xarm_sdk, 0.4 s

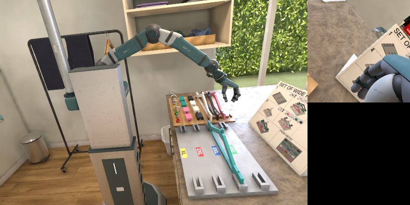R -7 -712 181, -8 0 -100, 0 -100 0, 22, tips 15 28 125, 21 65 125, 4 65 125. Base. Camera -935 -321 603, 92 5 -39, 1 -99 -10
arm.set_servo_cartesian([-6.5, -712.1, 180.8, -179.7, 4.8, 0.2])
arm.set_gripper_position(198)
arm.move_thumb(15.3, 27.7, 124.6)
arm.move_index(21.0, 64.9, 124.9)
arm.move_middle(3.9, 65.3, 125.1)
base.move(0.0, 0.0, 0.0)

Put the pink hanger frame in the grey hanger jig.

arm.set_servo_cartesian([-7.0, -712.1, 180.7, -179.7, 4.8, 0.1])
arm.set_gripper_position(197)
arm.move_thumb(15.5, 27.8, 124.6)
arm.move_index(21.1, 64.9, 124.9)
arm.move_middle(4.0, 65.2, 125.2)
base.move(121.1, -0.1, 0.0)
